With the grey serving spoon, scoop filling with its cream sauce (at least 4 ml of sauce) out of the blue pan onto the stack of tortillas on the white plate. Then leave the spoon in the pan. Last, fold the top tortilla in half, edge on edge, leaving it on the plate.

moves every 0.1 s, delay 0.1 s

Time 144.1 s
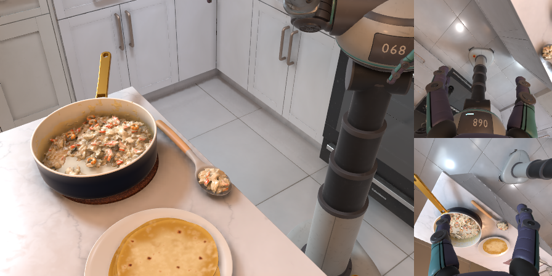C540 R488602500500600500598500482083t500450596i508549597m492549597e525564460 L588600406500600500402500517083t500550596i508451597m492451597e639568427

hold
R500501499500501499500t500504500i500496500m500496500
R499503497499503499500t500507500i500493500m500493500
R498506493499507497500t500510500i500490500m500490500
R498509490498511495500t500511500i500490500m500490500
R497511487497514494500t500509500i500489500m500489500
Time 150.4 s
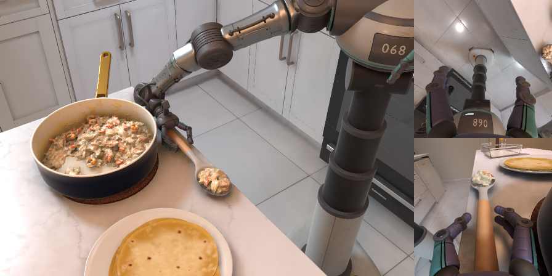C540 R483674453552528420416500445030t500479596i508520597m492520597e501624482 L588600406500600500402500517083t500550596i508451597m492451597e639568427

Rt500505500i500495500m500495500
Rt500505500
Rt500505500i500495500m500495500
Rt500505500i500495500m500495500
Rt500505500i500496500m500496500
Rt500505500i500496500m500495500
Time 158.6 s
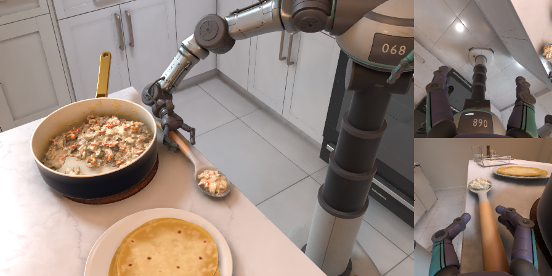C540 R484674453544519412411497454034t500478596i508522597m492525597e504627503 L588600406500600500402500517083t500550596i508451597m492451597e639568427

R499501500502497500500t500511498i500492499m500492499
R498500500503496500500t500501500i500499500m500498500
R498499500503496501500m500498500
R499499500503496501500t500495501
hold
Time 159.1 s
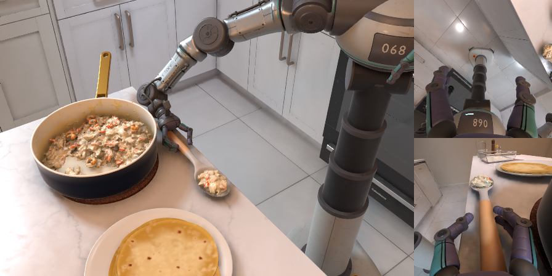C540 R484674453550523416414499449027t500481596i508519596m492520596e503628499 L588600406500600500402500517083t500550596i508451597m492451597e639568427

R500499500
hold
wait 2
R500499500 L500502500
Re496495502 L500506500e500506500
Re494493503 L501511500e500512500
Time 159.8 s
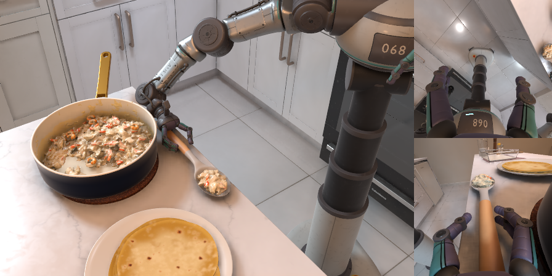C540 R484674453551524417415499448029t500479596i508520597m492520596e503627499 L588601406500600500402500517083t500550596i508451597m492451597e639568426

R500499500e493492503 L501514501e500515500
Re493492501 L500515501e500516500
Re494493498 L500517500e500518500
Re495494495 L500517500e500518500
R500500500e496495493 L500516500e500516500
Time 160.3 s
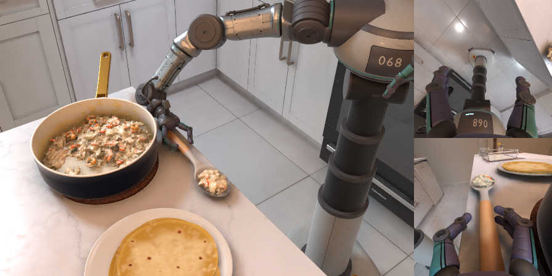C540 R484674453551524417415499448029t500479596i508520597m492520596e499624499 L588609406500600500402500517083t500550596i508451597m492451597e639576426

Re497496493 L500513500e500514500
Re498498494 L501510500e500510500
R501500500500500500500 L501506500e500505500
hold
hold
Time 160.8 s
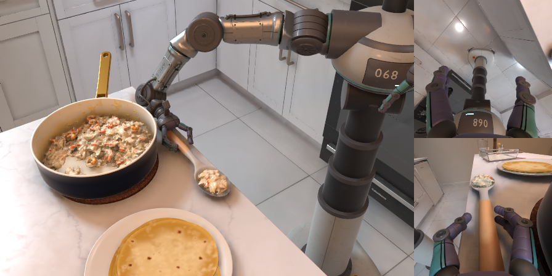C540 R484674453551524417415499448029t500479596i508520597m492520596e498622496 L588615406500600500402500517083t500550596i508451597m492451597e639583427

hold
R499500500
R498501500501499500500
R498501499
R499501499501499500500
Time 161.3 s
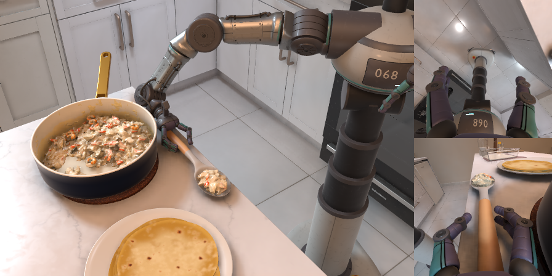C540 R483674453551525418415500447029t500479596i508520597m492520596e498623496 L588615406500600500402500517083t500550596i508451597m492451597e639583427

hold
R500500500
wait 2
Rt500502500i500499500m500499500
Rt500505500i500495500m500496500
hold
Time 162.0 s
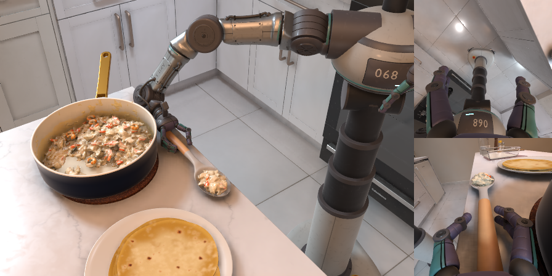C540 R483675453552525418416500446029t500479596i508520597m492520596e498623497 L588615406500600500402500517083t500550596i508451597m492451597e639583427

Rt500505500i500495500m500496500
Rt500505500i500495500m500496500
Rt500505500i500496500m500496500
Rt500505500i500495500m500496500
Rt500503500i500495500m500498500
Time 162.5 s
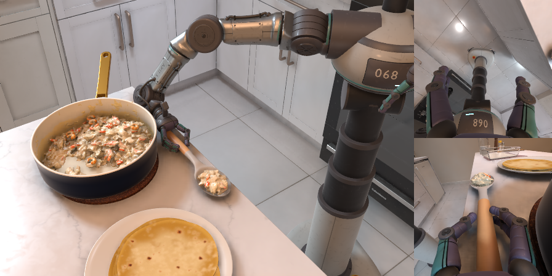C540 R483675453552525418416500446016t500487596i508513597m492515597e498623497 L588615406500600500402500517083t500550596i508451597m492451597e639583427

Rt500506498i500496499m500496499
Rt500517492i500488495m500487495
Rt500525483i500480489m500479490
Rt500526481i500479488m500478489
Rt500526482i500478488m500477489
hold
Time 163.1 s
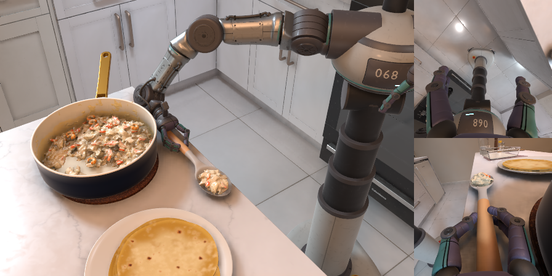C540 R483675453552525418416500446011t500490595i508511597m492513596e498623497 L589615406500600500402500517083t500550596i508451597m492451597e639583427

hold
R500498501
R500495501
R500488500
R500480500
R501470500
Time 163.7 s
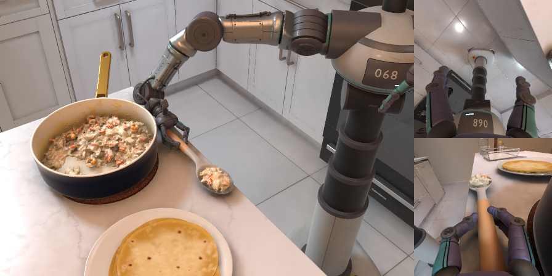C540 R483672453552526418415500447011t500490595i508511597m492513597e498620495 L588615406500600500402500517083t500550596i508451597m492451597e639583427

R501461500
R500455500
R499454500499502500500t500524484m500476488
R498463501499506500500
R497475502500510500500
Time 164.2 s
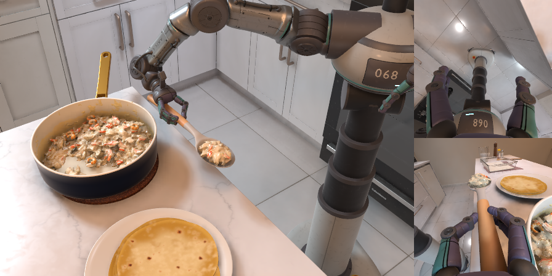C540 R483651453551525418415500447011t500490595i508511597m492513597e500601486 L588615406500600500402500517083t500550596i508451597m492451597e639583427

R495487503500514500500
R494495503499517500500
R494498503499518500500e505491496
R494499504500518499500
R494500503500518499500 L500499500
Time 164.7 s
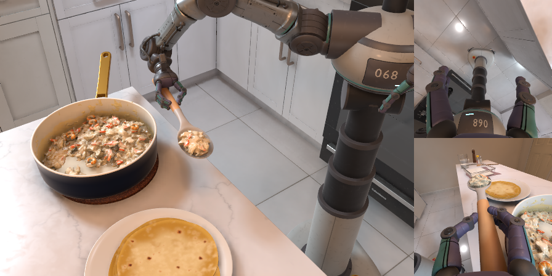C540 R479644454527525407404500472011t500490595i508511597m492513597e504592484 L588615406500600500402500517083t500550596i508451597m492451597e639583427

R494500503500518500500e505494491
R493499503500519500500e505494490
R493499503500519500500
R494499503500518500500
R494499503500518500500e505495489
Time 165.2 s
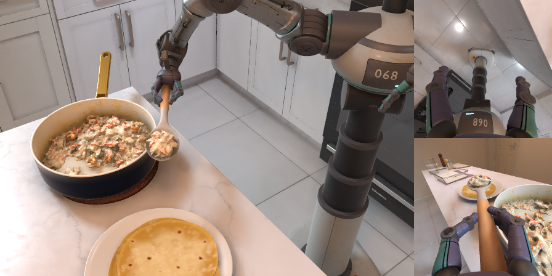C540 R475644456493525404400501508011t500490595i508511597m492513597e507589481 L588615406500600500402500518083t500550596i508451597m492451597e639583427

R494499502500518500500e505496488
R494499502500518501500
R494499503499519500500
R494499503499519500500i500477487m500476486
R494499502500518500500
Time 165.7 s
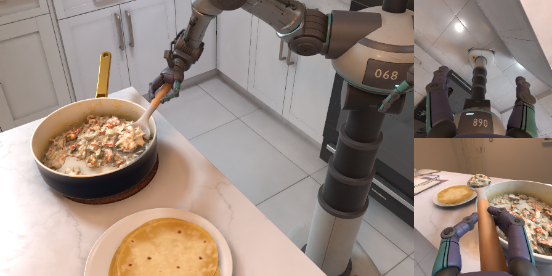C540 R471644457460525412409501542011t500490595i508511597m492513597e510585477 L588615406500600500402500517083t500550596i508451597m492451597e639583427

R494499501500518500500
R495499499500518500500
R497499496501518500500
R501499490501518499500
R505499485501518497500
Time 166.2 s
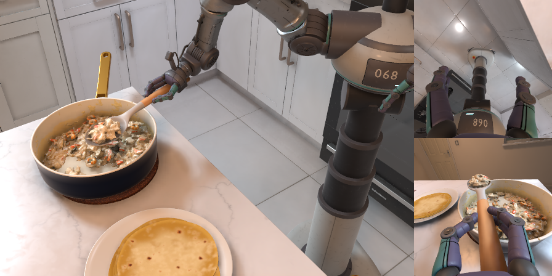C540 R468644457432526431429500570011t500490595i508511597m492513597e514581475 L588615406500600500402500517083t500550596i508451597m492451597e639583427

R507498482502518496500
R508498480502518497500
R509499480502518497500
R509499480502518496500
R508499481501517497500
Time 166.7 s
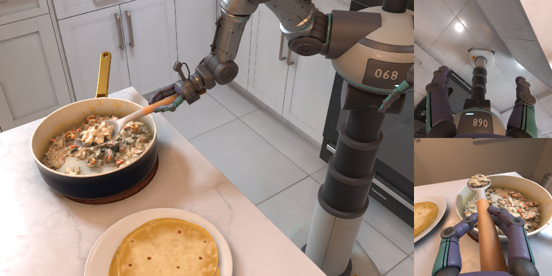C540 R471644448415533458456501590011t500490595i508511597m492513597e525577464 L588615406500600500402500517083t500550596i508451597m492451597e639583427

R507499483501515497500
R505499487501511498500
R504499492500507499500
hold
R500499500500501500500t500524485
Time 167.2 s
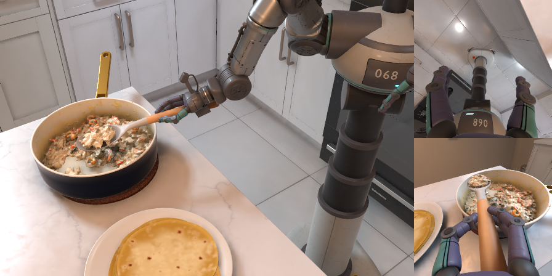C540 R475644440410538480479501598011t500490595i508511597m492513597e537577452 L588615406500600500402500517083t500550596i508451597m492451597e639583427

hold
R500499500
hold
hold
R500499499500501499500
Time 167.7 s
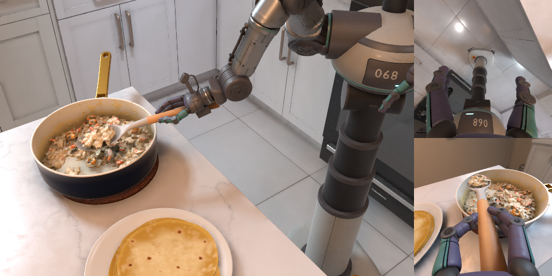C540 R475644440410539481480501598011t500490595i508511597m492513597e537577452 L588615406500600500402500517083t500550596i508451597m492451597e639583427

R500499497500503497500
R499499493500507495500
R499499491500509492500e518504487
R499498489499511490500
R498499490499513489500
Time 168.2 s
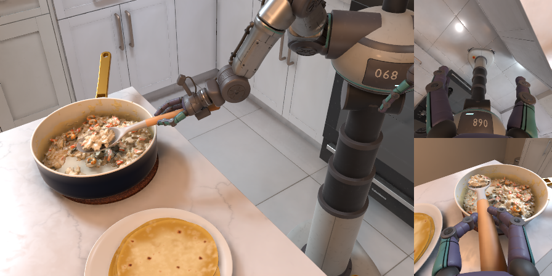C540 R474644437412546489489502599011t500490595i508511597m492513597e542578449 L588615406500600500402500517083t500550596i508451597m492451597e639583427

R497499490499513489500
R498498486498511490500e544570456
R501498479497508489500e525564471
R500500485498510487500e500536488
R495501491499510487500
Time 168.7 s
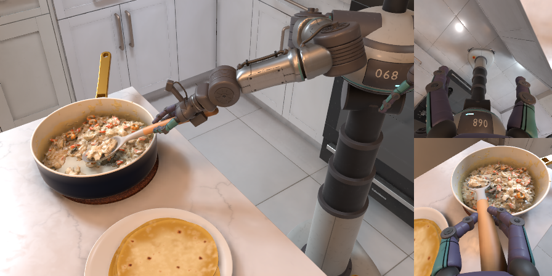C540 R473643430423563505510504599011t500490595i508511597m492513597e560602432 L589615406500600500402500517083t500550596i508451597m492451597e639583427

R492502494499509488500
R492503495499506490500
R493505497499504492500t500523486
R496506499
R498506501500501499500
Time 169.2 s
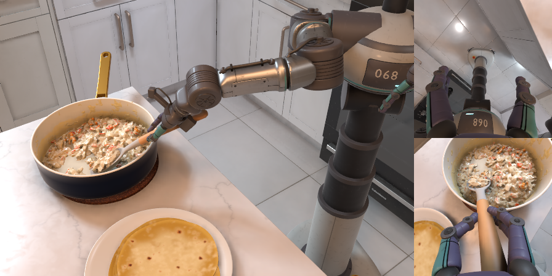C540 R470645426439578514524502597011t500490595i508511597m492513597e551606431 L588615406500600500402500517083t500550596i508451597m492451597e639583427

R499505501
R499503501
R499502501500500499500
hold
hold
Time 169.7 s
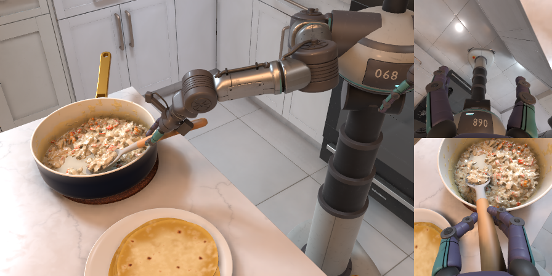C540 R469648426440579514525502597011t500490595i508511597m492513597e549607431 L588615406500600500402500517083t500550596i508451597m492451597e639583427

R501499500
hold
hold
hold
hold
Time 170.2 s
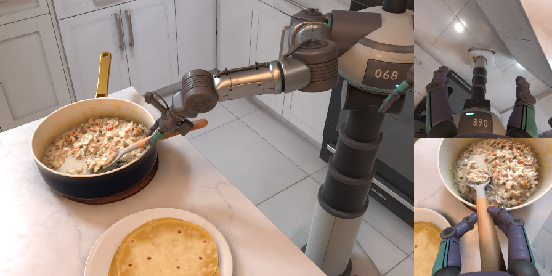C540 R469648426440579514525501597011t500490595i508511597m492513597e549607431 L588615406500600500402500517083t500550596i508451597m492451597e639583427

hold
hold
hold
hold
hold
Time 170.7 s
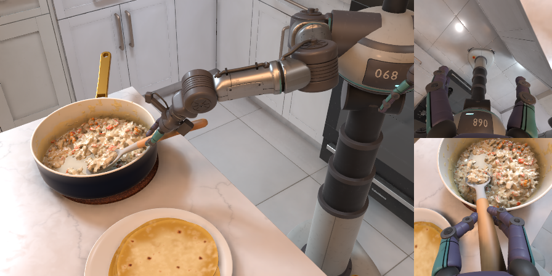C540 R469648426440579514525501597011t500490595i508511597m492513597e549607431 L588615406500600500402500517083t500550596i508451597m492451597e639583427

R498499501500501500500
R496499501
R492499501500502499500m500475485
R489499501500502499500
R487499502500502499500
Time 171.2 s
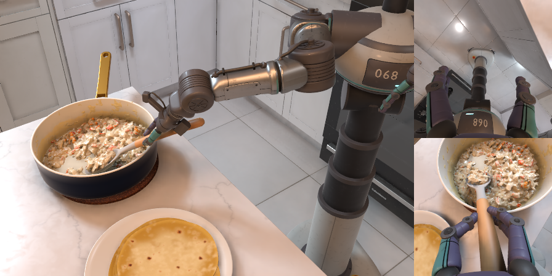C540 R467647426441579515527501596011t500490595i508511597m492513597e547608432 L588615406500600500402500517083t500550596i508451597m492451597e639583427

R486499503500503499500
R485500503500503500500
R486501504500502501500
R487501504500501502500
R488502503500501502500
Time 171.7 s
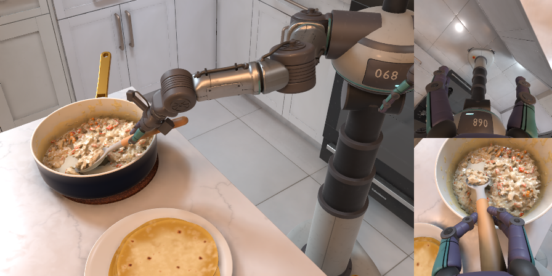C540 R460647428442579518531501595011t500490595i508511597m492513597e539609433 L588615406500600500402500517083t500550596i508451597m492451597e639583427

R491502502
R495501501500500501500
R498500501
hold
hold
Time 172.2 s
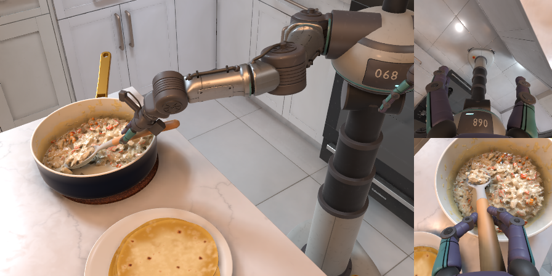C540 R456648428440578518532502595011t500490595i508511597m492513597e535611434 L588615406500600500402500517083t500550596i508451597m492451597e639583427

hold
hold
hold
hold
hold
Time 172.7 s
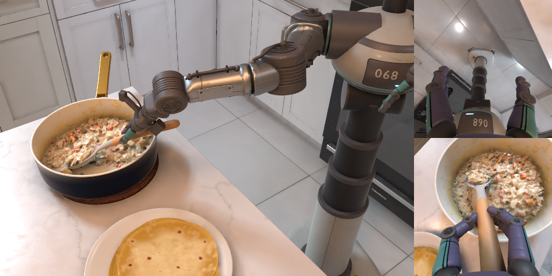C540 R456648429440578518532502595011t500490595i508511597m492513597e535611434 L588615406500600500402500517083t500550596i508451597m492451597e639583427

hold
hold
hold
hold
hold
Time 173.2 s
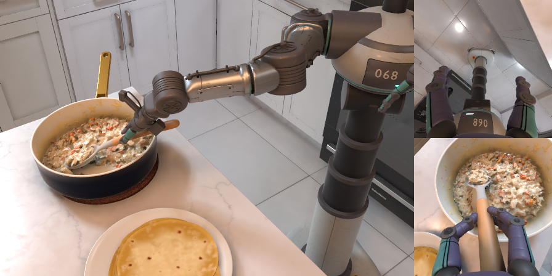C540 R456648429440578518532502595011t500490595i508511597m492513597e535611434 L588615406500600500402500517083t500550596i508451597m492451597e639583427

R501500500501500499500
R501501500t500523487i500477486
R502502500502499498500
R503502501503498498500
R503502501503498498500
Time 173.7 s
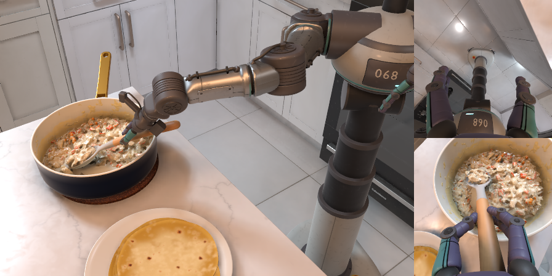C540 R456649428441578520531500595011t500489596i508511596m492513597e535611434 L588615406500600500402500517083t500550596i508451597m492451597e639583427

R502501500502498498500
hold
hold
hold
hold
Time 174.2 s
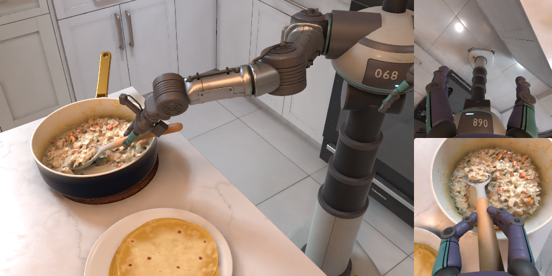C540 R457649428442579520528496596011t500489596i508510596m492513597e535611434 L588615406500600500402500517083t500550596i508451597m492451597e639583427

hold
hold
R501499501
hold
hold
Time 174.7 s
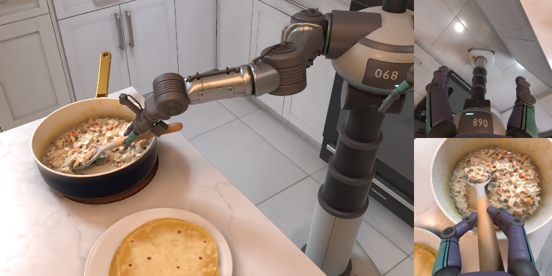C540 R457649429442579520528496596011t500489596i508510596m492513597e536611434 L588615406500600500402500517083t500550596i508451597m492451597e639583427

hold
hold
hold
hold
hold
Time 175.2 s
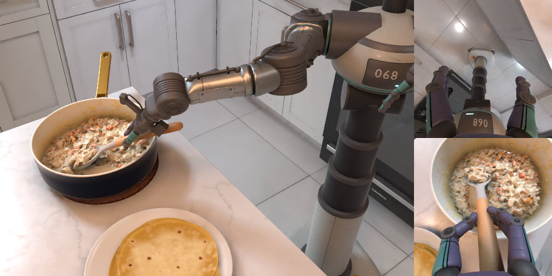C540 R457649429442579520528496596011t500489596i508510596m492513597e536611434 L588615406500600500402500517083t500550596i508451597m492451597e639583427

hold
hold
hold
hold
hold
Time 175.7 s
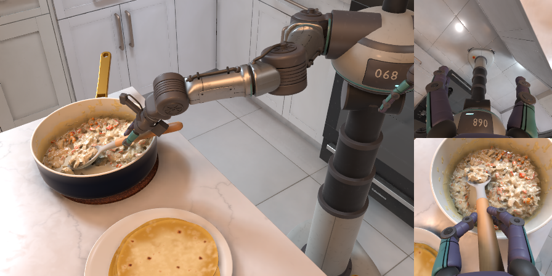C540 R457649429442579520528496596011t500489596i508510596m492513597e536611434 L588615406500600500402500517083t500550596i508451597m492451597e639583427

hold
hold
hold
hold
hold
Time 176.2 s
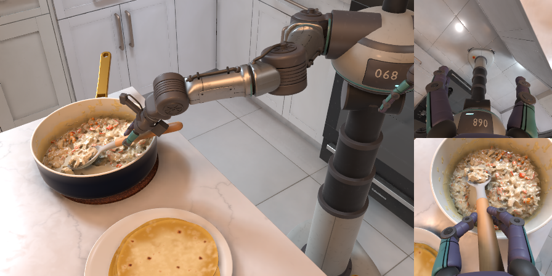C540 R457649429442579520528496596011t500489596i508510596m492513597e536611434 L588615406500600500402500517083t500550596i508451597m492451597e639583427

hold
hold
hold
hold
hold
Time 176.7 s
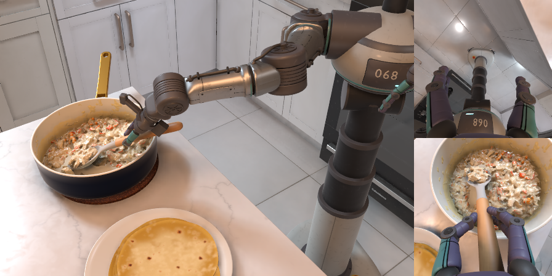C540 R457649429442579520528496596011t500489596i508510596m492513597e536611434 L588615406500600500402500517083t500550596i508451597m492451597e639583427

hold
hold
hold
hold
hold
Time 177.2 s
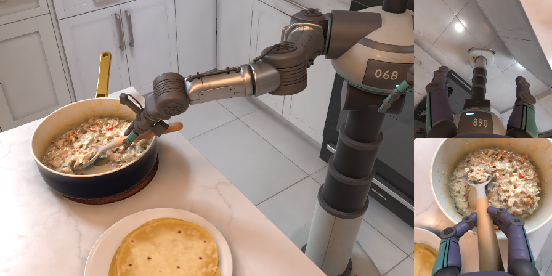C540 R457649429442579520528496596011t500489596i508510596m492513597e536611434 L588615406500600500402500517083t500550596i508451597m492451597e639583427

hold
hold
Ri500478487m500475484
hold
hold
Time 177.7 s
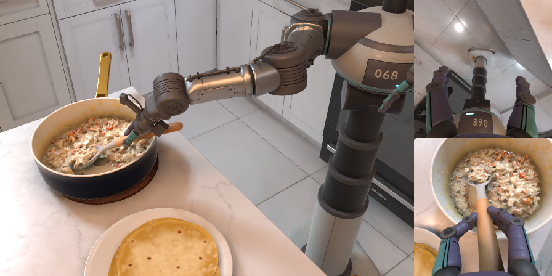C540 R457649429442579520528496596011t500489596i508510596m492513596e536611434 L588615406500600500402500517083t500550596i508451597m492451597e639583427

hold
hold
hold
hold
hold
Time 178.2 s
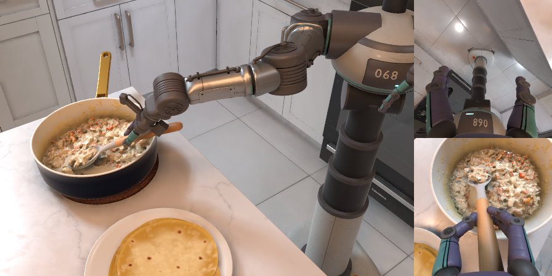C540 R457649429442579520528496596011t500489596i508510596m492513596e536611434 L588615406500600500402500517083t500550596i508451597m492451597e639583427

hold
hold
hold
hold
hold
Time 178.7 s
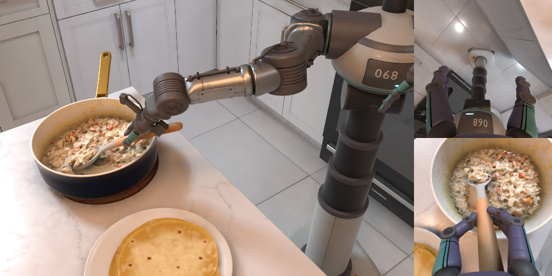C540 R457649429442579520528496596011t500489596i508510596m492513596e536611434 L588615406500600500402500517083t500550596i508451597m492451597e639583427

hold
hold
hold
hold
R500496501
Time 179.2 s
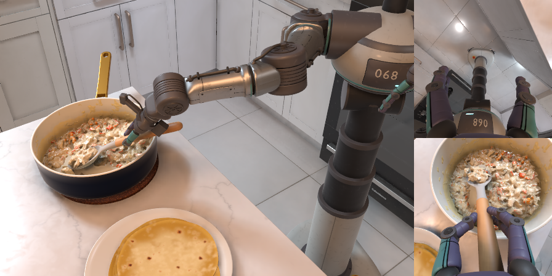C540 R457649429442579520528496596011t500489596i508510596m492513596e536611434 L588615406500600500402500517083t500550596i508451597m492451597e639583427

R501490501500499499500
R502483501500498497500
R503479500500498496500
R508480499500498496500
R514483497500498496500
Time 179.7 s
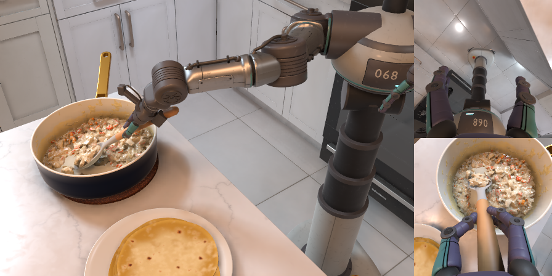C540 R458643429444581519526495597011t500489596i508510596m492512596e535606435 L588615406500600500402500517083t500550596i508451597m492451597e639583427

R522489494499498496500e517492496
R525495493499498495500
R520501494500498496500
R513508496500499497500
R506512498
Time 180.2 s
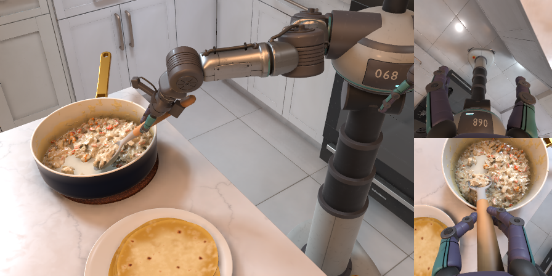C540 R468639426450585516521494597011t500489596i508510596m492512596e543602434 L588615406500600500402500517083t500550596i508451597m492451597e639583427

R502513500499500499500
R500510501
R499507501
R499505500
R499504500t500525485i500479488m500476485
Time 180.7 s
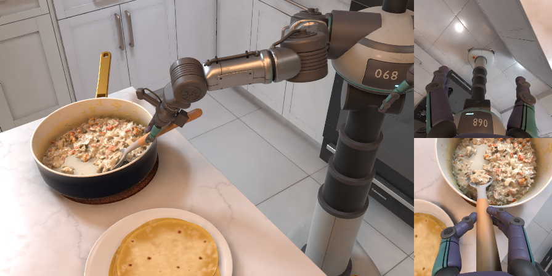C540 R470645425452586515521495598011t500489596i508510596m492512596e544604433 L588615406500600500402500517083t500550596i508451597m492451597e639583427

hold
hold
hold
hold
hold
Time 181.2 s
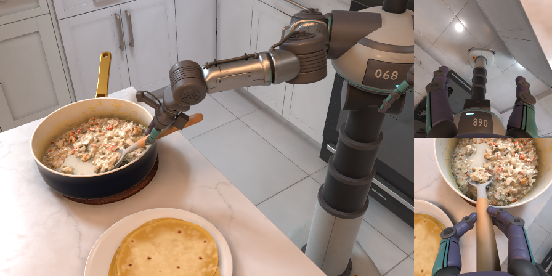C540 R469646425452586515521494598011t500489596i508510596m492512596e544604433 L588615406500600500402500517083t500550596i508451597m492451597e639583427

hold
hold
hold
hold
hold
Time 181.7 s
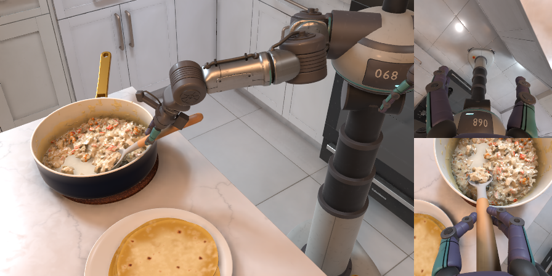C540 R469646425452586515521494598011t500489596i508510596m492512596e544604433 L588615406500600500402500517083t500550596i508451597m492451597e639583427

hold
hold
hold
R498500501
R495501501
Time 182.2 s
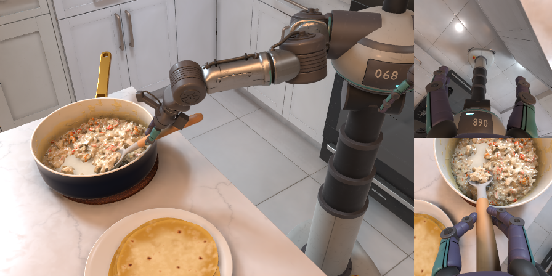C540 R469646425452586515521494598011t500489596i508510596m492512596e544604433 L588615406500600500402500517083t500550596i508451597m492451597e639583427

R491502501501501501500
R488503502501502502500
R487504503500502503500
R488505503500502504500
R491508502501501506500
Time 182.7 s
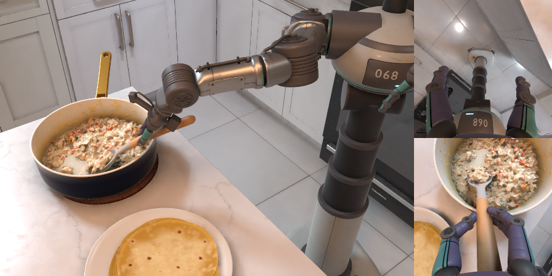C540 R464647426450585517523494597011t500489596i508510596m492512596e540606434 L588615406500600500402500517083t500550596i508451597m492451597e639583427

R493510503502500507500
R494511503502500508500
R495510503501500508500
R497508503501500506500
R497506503501500503500
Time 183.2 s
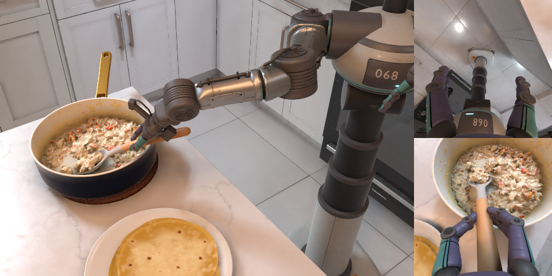C540 R461652427439577519525496597011t500489596i508510596m492512596e540612432 L589615406500600500402500517083t500550596i508451597m492451597e639583427

hold
hold
hold
hold
hold
